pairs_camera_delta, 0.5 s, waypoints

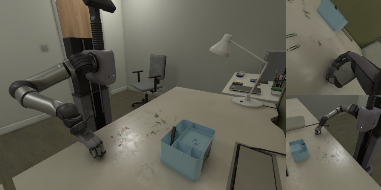R -173 234 521, 10 91 39, 83 14 -55, 4, tips 14 27 90, 15 51 92, 5 36 62, -8 34 55. Camera 396, -2 -94 -35

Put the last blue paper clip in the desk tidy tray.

position x=+0 y=+3 z=+1 rotation rx=+0.1 ry=-0.1 rz=+0.2 grip=-4 thumb thumb_x=+0 thumb_y=+5 thumb_z=+1 index index_x=+0 index_y=-8 index_z=+0 middle middle_x=+0 middle_y=+0 middle_z=+0 ring ring_x=+0 ring_y=+0 ring_z=+0
